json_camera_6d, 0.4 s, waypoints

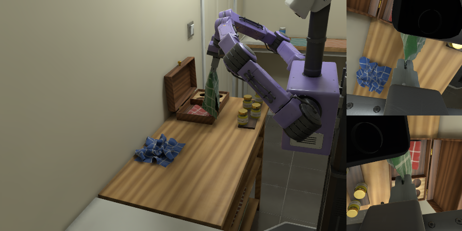R 209 -265 1658, -20 87 44, -96 -26 9, 2. L 188 -218 1569, -15 76 63, 96 27 -9, 2. Base. Camera 1642, -7 -89 -45
{"right": {"position": [0.209, -0.265, 1.658], "rotation": [-0.198, 0.407, -0.892, -0.960, -0.264, 0.092], "gripper": 0.002}, "left": {"position": [0.188, -0.218, 1.569], "rotation": [0.236, -0.591, 0.772, 0.960, 0.265, -0.091], "gripper": 0.002}, "base": [0.000, 0.000, 0.000]}

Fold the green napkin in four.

{"right": {"position": [0.209, -0.265, 1.658], "rotation": [-0.206, 0.406, -0.890, -0.958, -0.269, 0.099], "gripper": 0.004}, "left": {"position": [0.188, -0.218, 1.569], "rotation": [0.247, -0.592, 0.767, 0.957, 0.271, -0.099], "gripper": 0.000}, "base": [0.000, 0.000, -0.009]}
